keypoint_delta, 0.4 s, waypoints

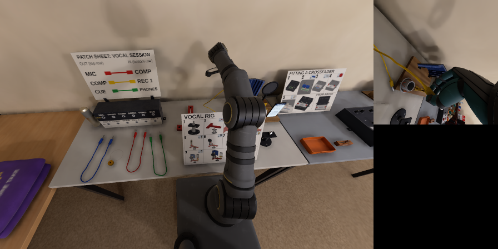R 250 398 573, 45 82 -35, 45 12 88, 10, tips 13 26 104, 18 49 104, 4 48 106. Base. Head -5 52. Camera 700, 0 79 61, 100 0 0

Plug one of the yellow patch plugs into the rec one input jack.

R471422474571474559547470546t500510497i500495499m500494498 B500500500
